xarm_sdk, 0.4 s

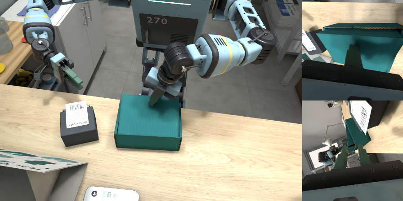R 505 -291 131, 48 84 -27, -17 -22 -96, 28. L 551 -7 139, 4 -34 -94, 18 93 -32, 0. Base. Camera 1080 55 765, -65 -8 -76, -15 99 3
right.set_servo_cartesian([504.6, -290.8, 131.2, -105.9, 2.5, -30.4])
right.set_gripper_position(216)
left.set_servo_cartesian([550.7, -7.4, 138.9, -161.0, 5.8, 170.7])
left.set_gripper_position(0)
base.move(0.0, 0.0, 0.0)

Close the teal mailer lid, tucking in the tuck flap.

right.set_servo_cartesian([510.7, -326.7, 125.3, -107.7, 10.6, -35.7])
left.set_servo_cartesian([545.7, -8.4, 108.9, -160.9, 5.8, 170.7])
base.move(0.0, -0.1, 0.0)
